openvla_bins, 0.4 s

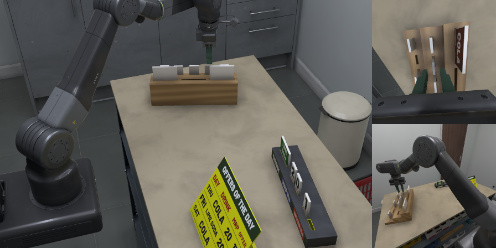R 83 -235 1767, 4 79 61, -3 61 -79, 26. Base. Camera 1047, -4 -79 -62

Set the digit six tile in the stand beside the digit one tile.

129 147 144 129 128 129 61 128 128 128
